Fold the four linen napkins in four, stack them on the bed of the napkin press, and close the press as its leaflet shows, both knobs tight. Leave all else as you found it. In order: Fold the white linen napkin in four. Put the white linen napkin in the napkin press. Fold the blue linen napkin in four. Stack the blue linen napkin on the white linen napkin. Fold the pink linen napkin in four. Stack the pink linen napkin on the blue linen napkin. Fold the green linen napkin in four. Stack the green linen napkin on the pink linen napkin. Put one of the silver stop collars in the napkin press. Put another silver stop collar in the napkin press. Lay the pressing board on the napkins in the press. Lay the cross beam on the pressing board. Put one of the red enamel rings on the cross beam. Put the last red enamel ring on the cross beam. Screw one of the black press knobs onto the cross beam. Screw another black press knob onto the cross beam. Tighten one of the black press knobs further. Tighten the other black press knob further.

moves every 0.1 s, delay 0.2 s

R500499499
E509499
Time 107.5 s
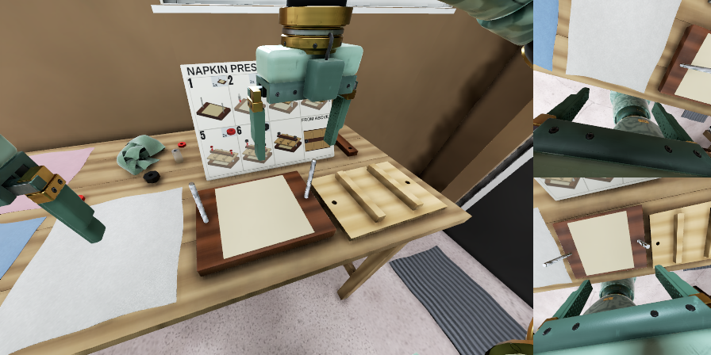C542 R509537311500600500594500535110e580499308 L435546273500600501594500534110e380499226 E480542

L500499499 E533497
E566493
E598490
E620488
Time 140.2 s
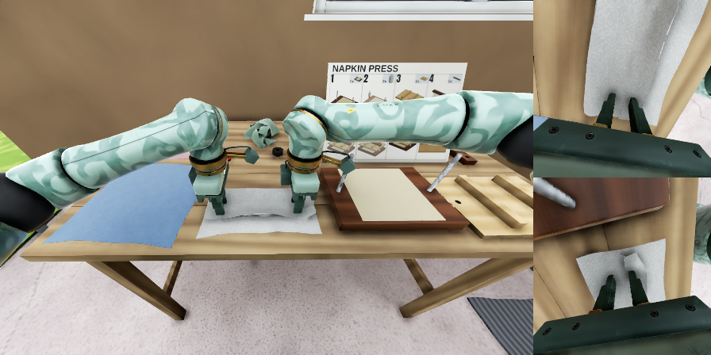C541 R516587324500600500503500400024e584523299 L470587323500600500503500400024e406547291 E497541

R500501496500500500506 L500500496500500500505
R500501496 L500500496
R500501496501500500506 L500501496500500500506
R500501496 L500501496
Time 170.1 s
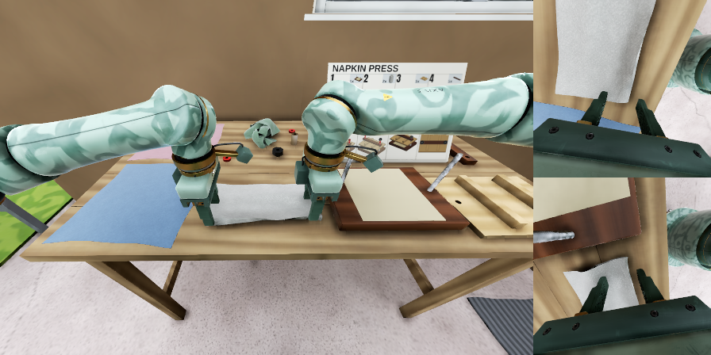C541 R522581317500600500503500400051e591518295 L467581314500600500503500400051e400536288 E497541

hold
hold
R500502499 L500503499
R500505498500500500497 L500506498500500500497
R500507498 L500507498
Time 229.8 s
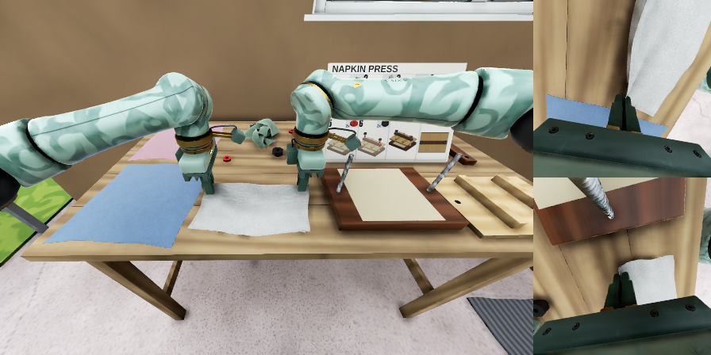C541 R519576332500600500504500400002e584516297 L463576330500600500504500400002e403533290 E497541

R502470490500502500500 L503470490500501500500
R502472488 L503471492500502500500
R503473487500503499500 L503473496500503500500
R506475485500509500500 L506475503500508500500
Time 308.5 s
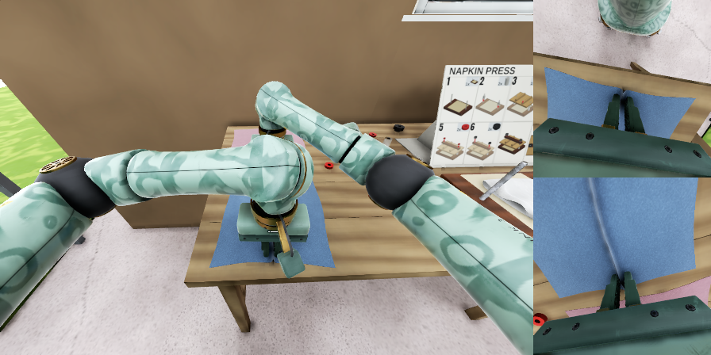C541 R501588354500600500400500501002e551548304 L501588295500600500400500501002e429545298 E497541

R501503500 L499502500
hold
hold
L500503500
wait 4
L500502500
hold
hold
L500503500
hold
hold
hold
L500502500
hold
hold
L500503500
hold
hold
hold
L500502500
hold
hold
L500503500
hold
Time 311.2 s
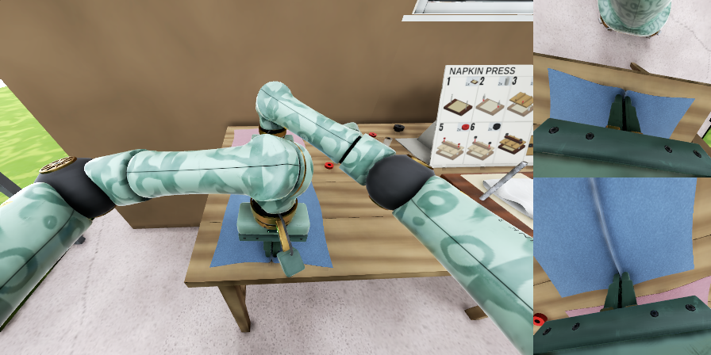C541 R501588354500600500400500501002e552548304 L501588295500600500400500501002e429545298 E497541

hold
hold
L500502500
hold
hold
L500503500
hold
hold
hold
L500502500
hold
hold
L500503500
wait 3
L500502500
hold
hold
L500503500
hold
hold
R501497500 L500497500
R501490500 L499491500
R501481499 L499483499
R501476498 L499477498501500500500
R500474499499499501500 L499474499
R498474499499499502500 L498474499
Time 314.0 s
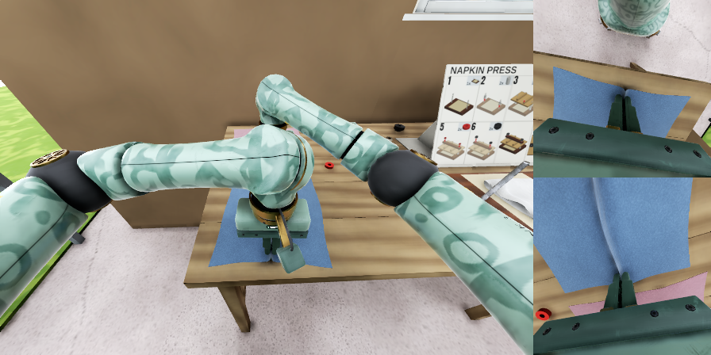C541 R501584354500600500400500501002e552545304 L501584294500600500400500501002e429541298 E497541

R496474497500499502500 L496474497500499500500
R494473496500499503500 L495473495
R491474495499499503500 L495474494500499500500
R490475494499499503500 L494475494e496481496
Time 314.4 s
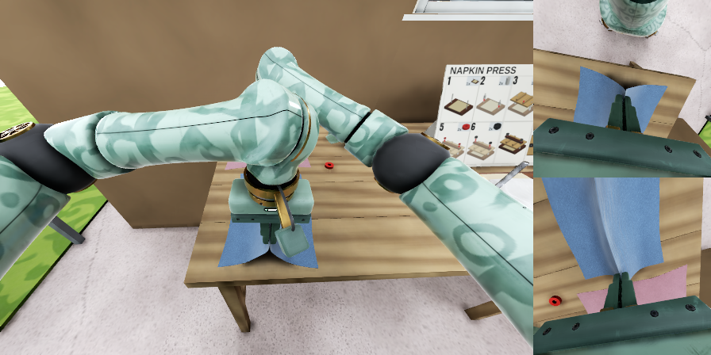C541 R500571353497600499400497500002e551536305 L499571294500600501400500500002e428528297 E497541

R489476493500499503500 L492477494499499501500e494484496
R488479493500499504500 L491480493e493483495
R487483492500499504500 L491483492500499500500
R486485491500499505500 L489486491500498500500
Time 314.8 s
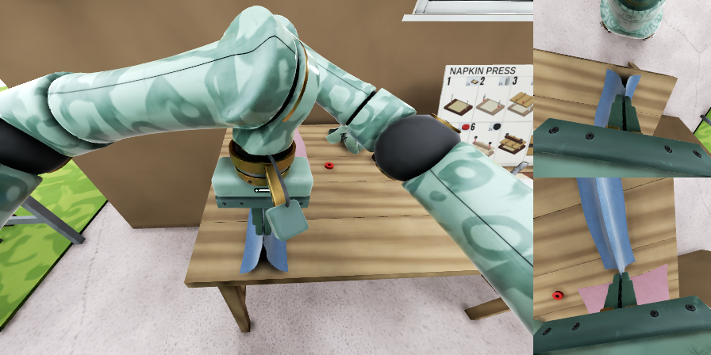C541 R495560351492600499400492498002e548530304 L496560291499600500400499499002e425520295 E497541

R484487490500499506500 L487487490
R482489489500499506500 L485488489500499500500
R480491487500499507500 L482491487500499500500
R479492486500499507500 L480492486
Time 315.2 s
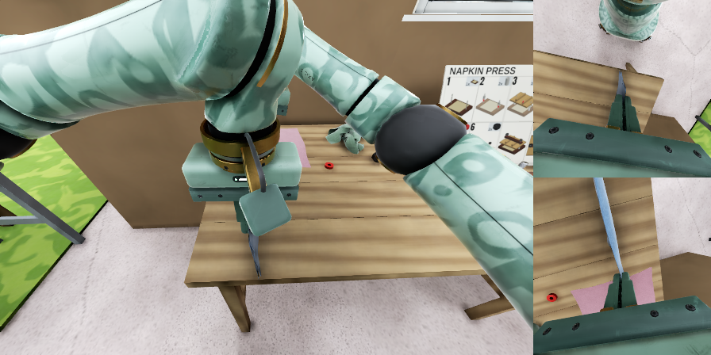C541 R489554347484599498401484497002e547528303 L491554287500600500400500497002e419514292 E497541

R483494488500499505500 L484494488
R487496491500499504500 L488497491500499501500
R493499495 L494499495
R498500499
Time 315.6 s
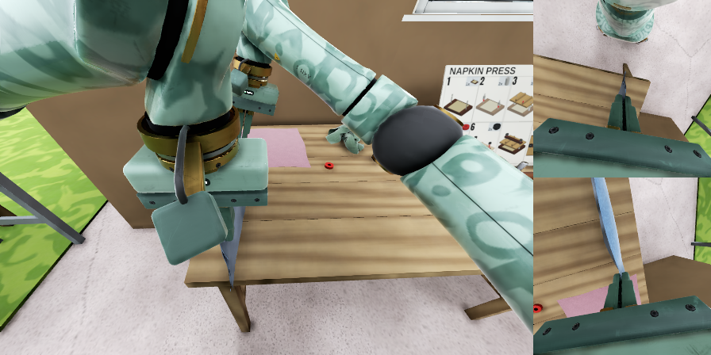C541 R481551342476597498403476496002e547529303 L484551283500600501400500496002e413512289 E497541

hold
hold
R500499499
hold
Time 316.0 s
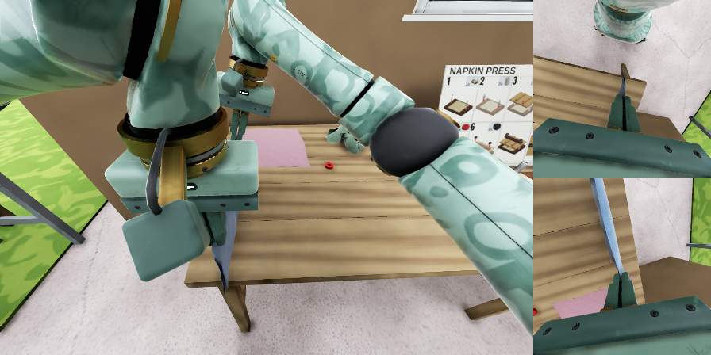C541 R479551341474597498403474495002e546529303 L482551281499600501400499495002e412511289 E497541

hold
hold
hold
hold
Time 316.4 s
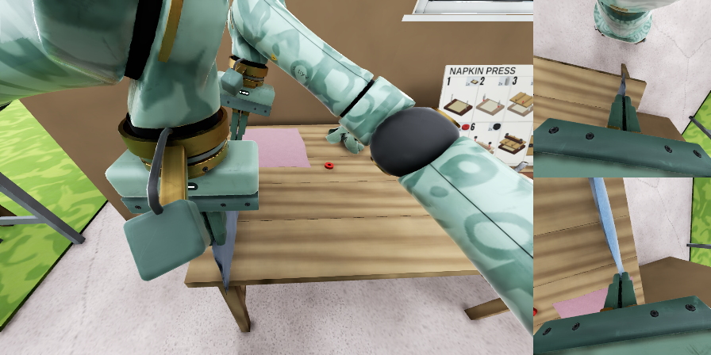C541 R479551341474597498403474495002e546529303 L482551281499600501400499495002e412511289 E497541

hold
hold
hold
hold
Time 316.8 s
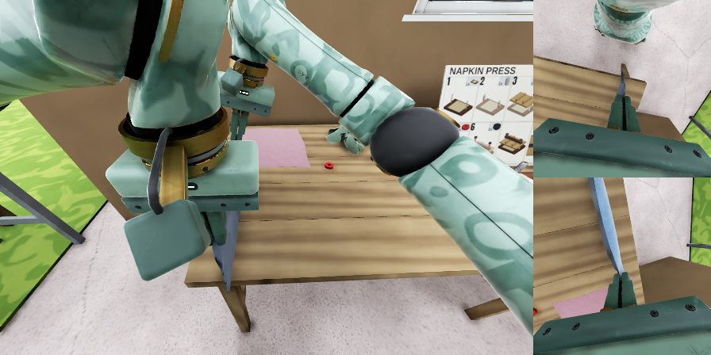C541 R479551341474597498403474495002e546529303 L482551281499600501400499495002e412511289 E497541

hold
hold
hold
hold
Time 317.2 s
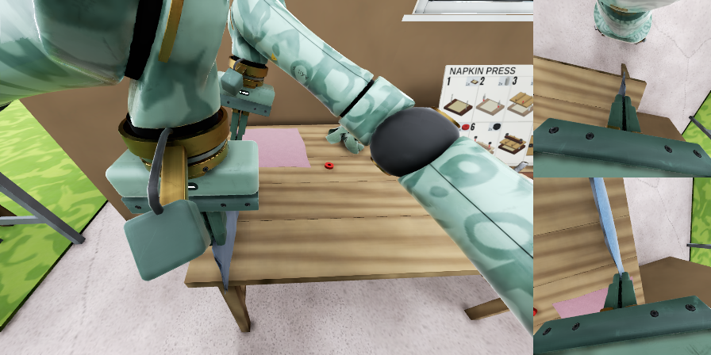C541 R479551341474597498403474495002e546529303 L482551281499600501400499495002e412511289 E497541

hold
hold
hold
hold
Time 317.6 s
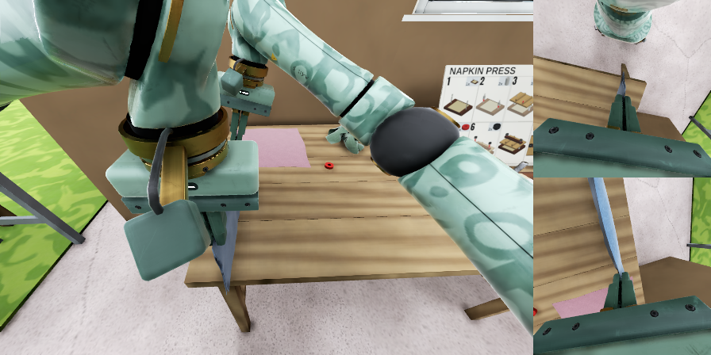C541 R479551341474597498403474495002e546529303 L482551281499600501400499495002e412511289 E497541

hold
Re504494500
Re508486499
Re509481498
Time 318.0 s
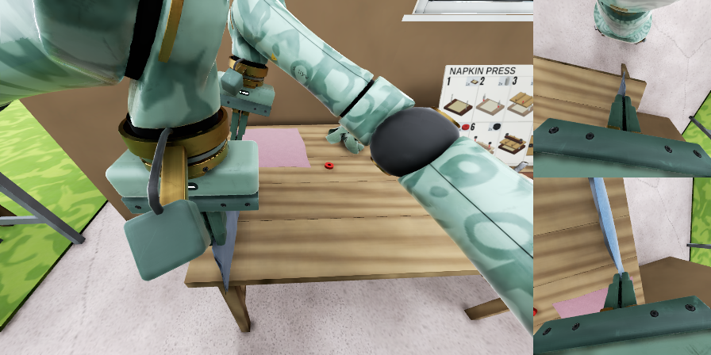C541 R479551341474597498403474495002e547528303 L482551281499600501400499495002e412511289 E497541

Re507480497
Re506480496
Re505478495
Re504479494
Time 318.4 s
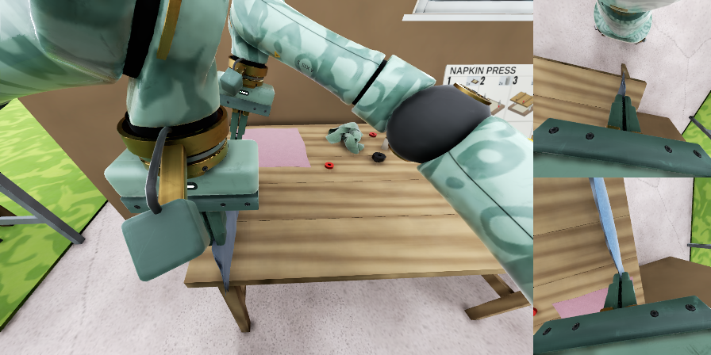C541 R479551341475597498403475495002e550519302 L482551281499600501400499495002e412511289 E497541

Re503483494
hold
hold
R500500500
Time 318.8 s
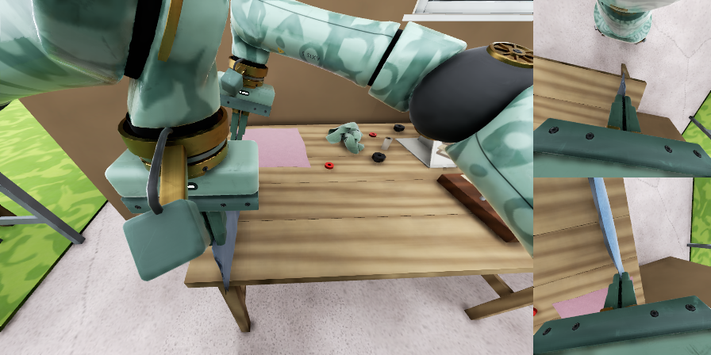C541 R479551341475597498403474495002e551512300 L482551281499600501400499495002e412511289 E497541

hold
hold
hold
hold
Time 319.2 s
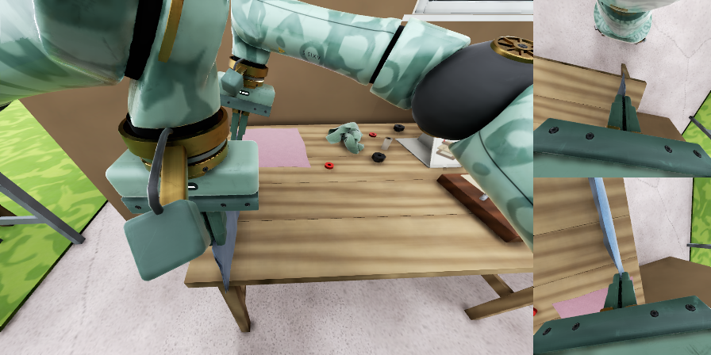C541 R479551341474597498403474495002e551513300 L482551281499600501400499495002e412511289 E497541

hold
R503503499500501501500 L502503499
R506507499500501502500 L505507499499500502500
R509512500501500503500 L508512500499500503500
R511515500501500504500e521507504 L510514500500500504500
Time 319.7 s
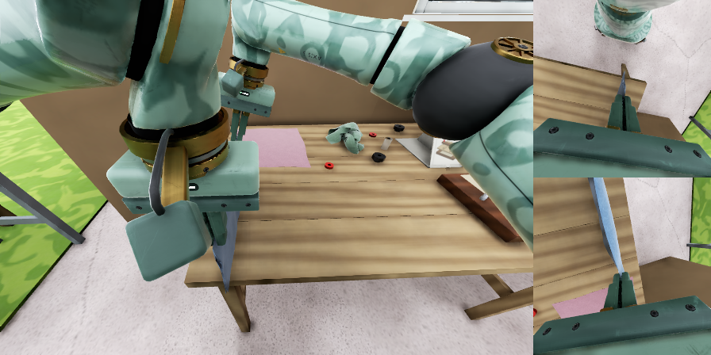C541 R480552341474596498404473496002e554514301 L483552281499600500400499495002e414512290 E497541

R512516499500500504500 L511515499500500504500
R512515499500500504500 L513515499500499504500
R513515499500500504500 L513515500499499505500
R514514500500500504500 L513514500500500505500
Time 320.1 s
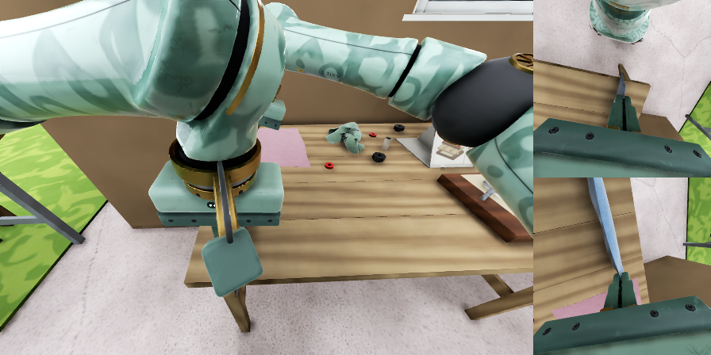C541 R485559341468595499405468496002e564518302 L488559281493600499400493495002e422513292 E497541

R514514500500500504500 L513514500500500505500
R513514499499500504500 L514514500500500505500
R514514500499500504500 L514514500500500505500e524507504
R515514500500500504500 L514514500500500505500e524507503
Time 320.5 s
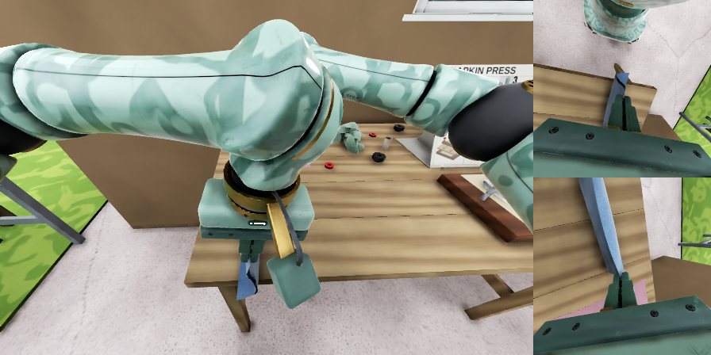C541 R491566341462593499407462496002e573524302 L494565282484599499401484495002e432515294 E497541

R514513500500500504500 L515513500500500505500e523506502
R515512500500500504500 L516512499500500505500
R515513499500500504500 L516513500500501505500
R516513500500500504500 L516512500500501505500
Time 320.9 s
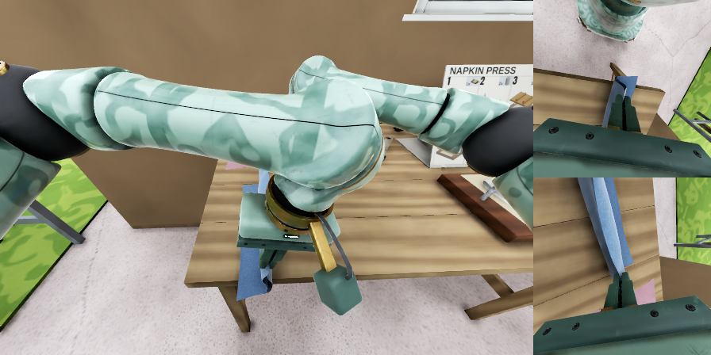C541 R497572342457590498410457496002e582530301 L500572282476597498403476495002e443517295 E497541

R516512500500499503500 L515512500500500504500
R515511500500500503500 L515512500500500504500
R516512500500500504500e517509493 L516511500500500505500
R517511500500500504500 L517511500500500505500
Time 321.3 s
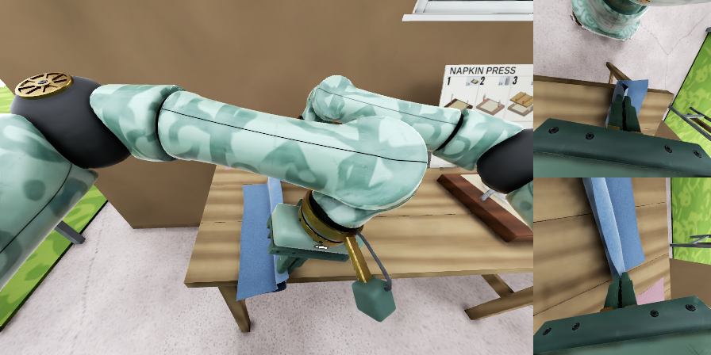C541 R504578342452587498413452496002e590536299 L507578282469595498405469496002e454520294 E497541

R517511500499500504500 L517511500500500504500
R515510500500500504500 L516510500500500504500
R513509500500500503500 L513508500500500504500
R510505500500500502500 L509505500
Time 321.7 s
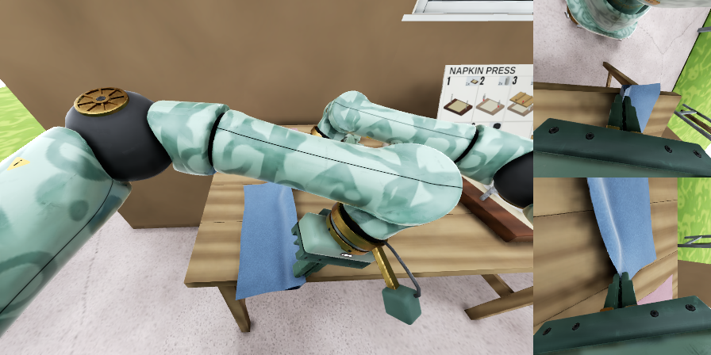C541 R512583343446584498416446496002e597541295 L515583283461592497408461496002e466522292 E497541

R504502499 L505503499501500501500
R501500499
hold
hold
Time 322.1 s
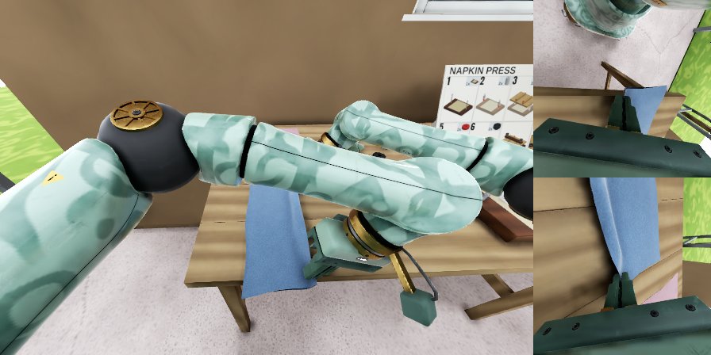C541 R515585343444583498417444496002e599542294 L518585283458591498409458495002e470523290 E497541

hold
R499499500500500500505 L500499500500500499505
R499499500500500500512 L500499500500500499512
R500498499 L500499499500500499500
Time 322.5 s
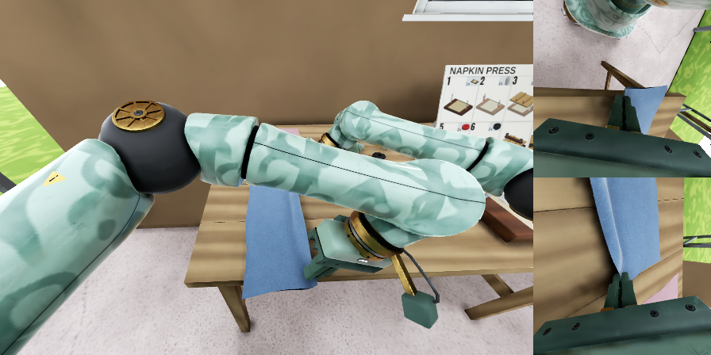C541 R515585343444583498417444496004e599542294 L518585283459591498409458495004e469523290 E497541

R501497499500500500509 L500498499500500499509
R502496499 L501497500500500498500
R503496500500500499505 L503496500500500497505
R507493500500500495500 L508493500500500493500
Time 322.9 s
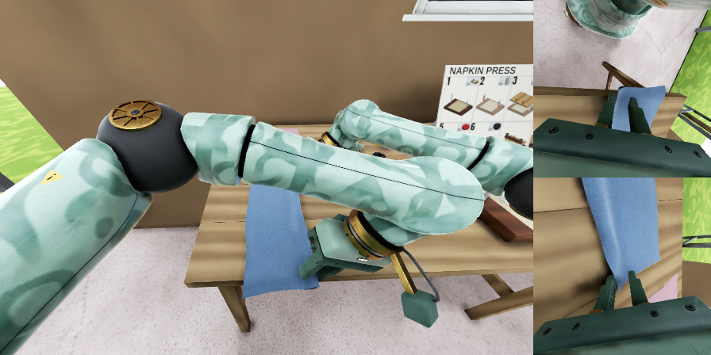C541 R515585343444583498417444496023e599542294 L518585283460592498409460495023e469523291 E497541

R512489500500500490503 L512489500501500488503
R514486499500501487500 L510486500501499486500
R514482499500503486500 L507483500501497486500
R512478497499505486500 L504480500501495488500
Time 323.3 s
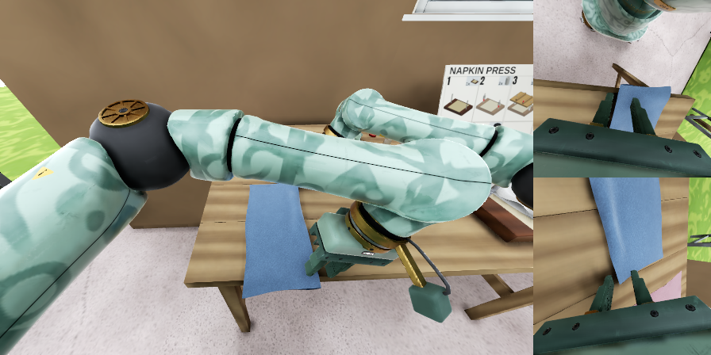C541 R520580343455589498411455497031e598536294 L523580283475597498403475495031e464524293 E497541

R510475495498506486505 L501477501502493490505e482495504
R508476493498507486500 L499478502502492490500
R506480492499508487500 L499483502501492491500
R505485491500509491500 L498486503502491495500
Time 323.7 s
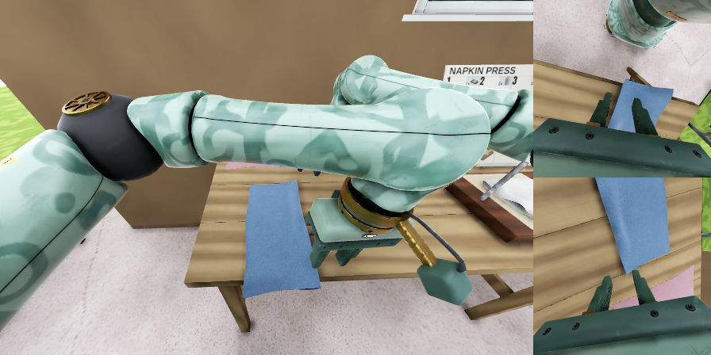C541 R525570341475597500403475506036e594524295 L523571284493600499401493485036e456522295 E497541

R505489490501510496503 L496488503503490498503
R506490489501511499500e508485491 L494490503503489499500
R505491488501511499500e508486491 L490491504503489499500
R504491487502511498500 L486491504503489498500
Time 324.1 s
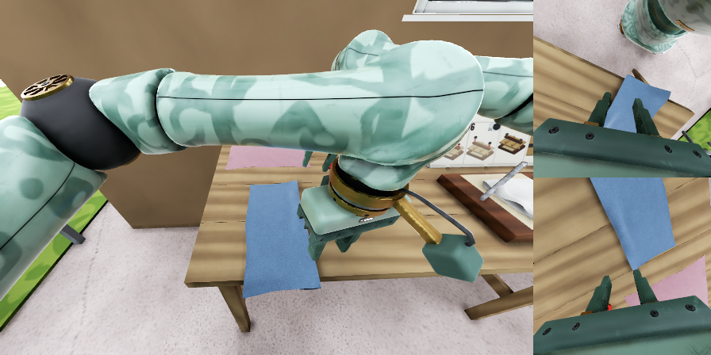C541 R527565337484599504404483521039e595516292 L522566286498600503405499469039e451518295 E497541

R505492487502511499503 L484491505503489498503
R505492485502511499500 L482491506504489499500
R505493483502511498500 L479493506503489499500
R504493483501511498500 L476493507503490499500
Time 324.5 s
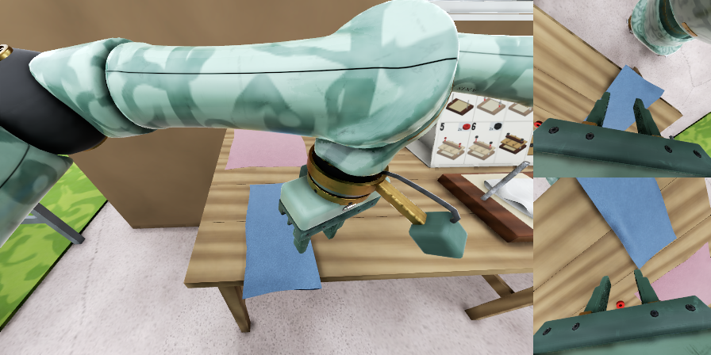C541 R529561332486599509408484535042e598512289 L516562288500600507411503455042e445514294 E497541

R504494482501511499504 L473494508503489499504
R504495481502511499500 L472494508503489499500
R504495480502511499500 L469495509503489499500
R503496479501511498500 L467496510503489499500
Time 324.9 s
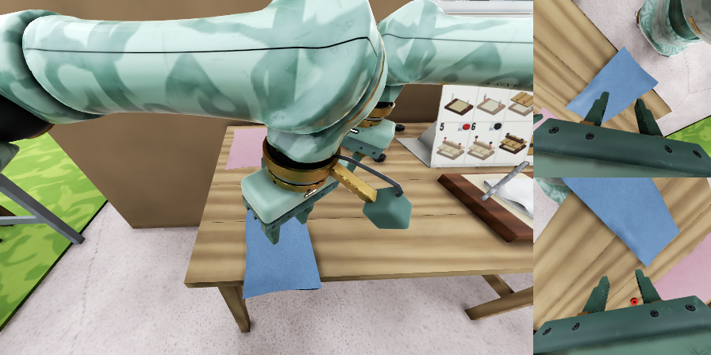C541 R532559323491598515416484552046e602507283 L503559292501599512421508440046e430509292 E497541

R504497477501511498503 L465496510503489499503
R504497476502511499500 L463497510503489500500
R503497477502510499500 L463498510503490500500e465502490
R502498480501508498500 L468499509503492499500e470505491
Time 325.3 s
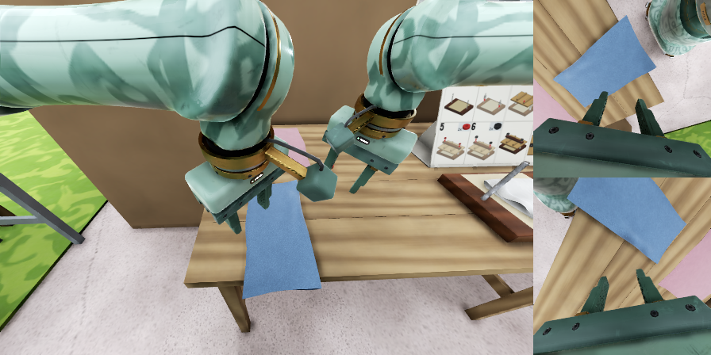C541 R533557315495598518424484564049e604503280 L490557296501599517431513429049e419507289 E497541

R501499486500506499500 L477499506502494500500e479504493
R501500492 L488499503e490501496
R501500497500501500500
L500500500500500500500
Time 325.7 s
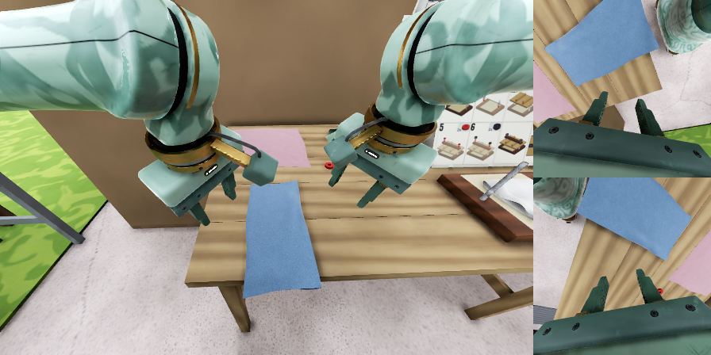C541 R534557307498598521432484572049e605499276 L477557300499598520439516422049e405509285 E497541

hold
hold
L501499499
hold
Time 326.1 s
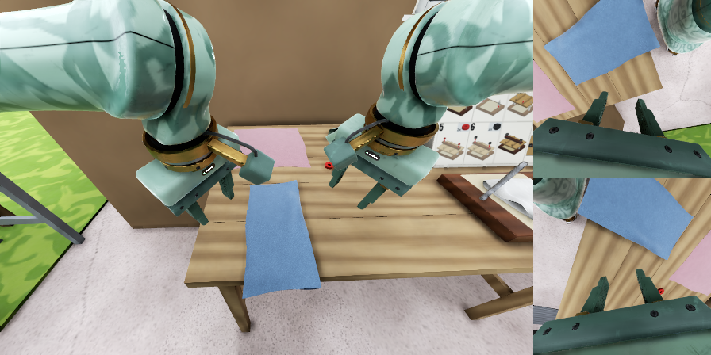C541 R534557307499598521432484572049e605499276 L477557300499598520439516422049e405509285 E497541

L501499499
hold
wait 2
B497500500
B487498500
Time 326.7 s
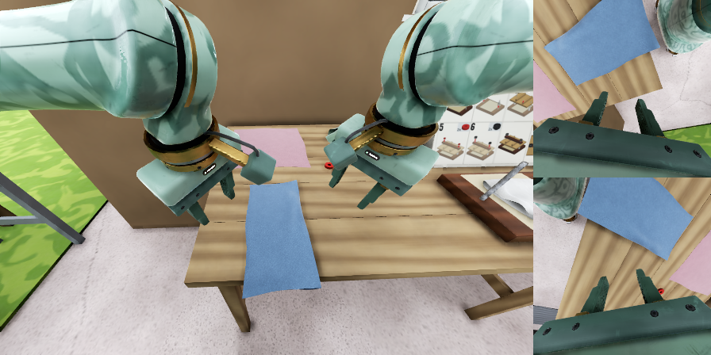C541 R534557307499598521432484572049e605499276 L477557300499598520439516422049e405509285 E497541

B474496499
B461494499
B451493499
B445492499
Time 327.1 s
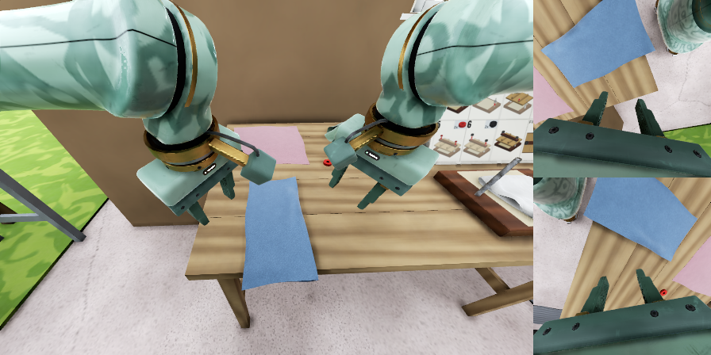C541 R534557307499598520432484572049e606498273 L477557300499598520439515422049e406509282 E497541

B442491499
L500500500 B441491499
B444492499
B452493499
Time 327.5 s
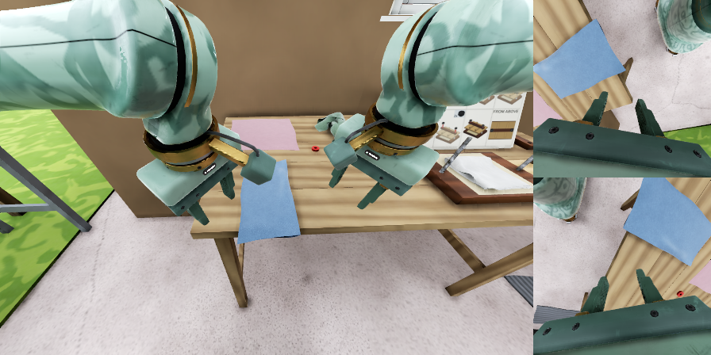C541 R534557307499598521432484572049e606499272 L477557300499598520439516422049e406509281 E497541

B462494499
B473496499
B486498499
hold
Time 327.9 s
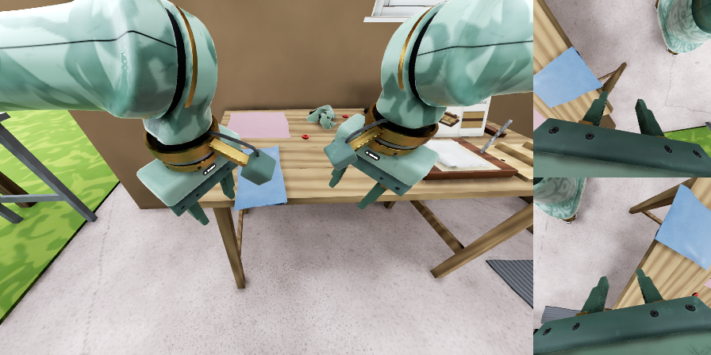C541 R534557307499598521432484572049e605499275 L477557300499598520439516422049e405509284 E497541

hold
R500500501
hold
hold
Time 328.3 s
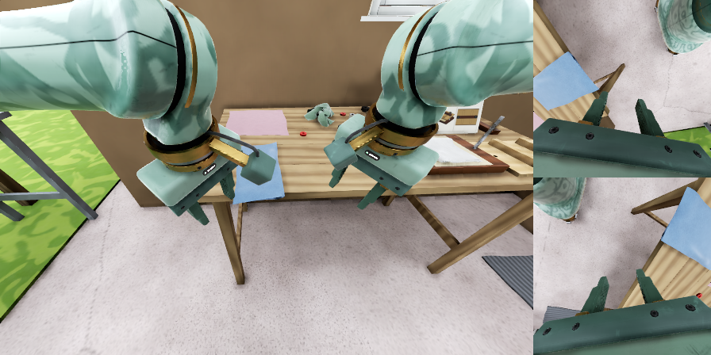C541 R534558307499598521432484572049e605499276 L477557300499598520439516422049e405509285 E497541

hold
hold
R496500500502502502500 L500500501503498498500
R492501501505504504503 L500501504505496496503
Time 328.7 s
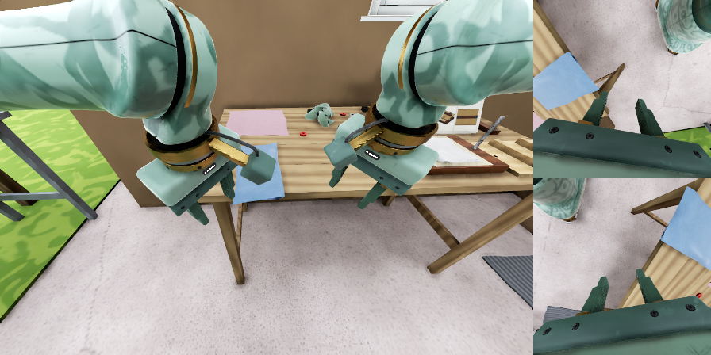C541 R534557307499598521432484572049e605499276 L477557300499598520439516422049e405509285 E497541

R489503503508506506500 L499503506508494495500
R486505505510508508500 L499506508511492493500
R485507505511508509500 L499507509512491492500
R485508505511508509500 L498508510511491493500
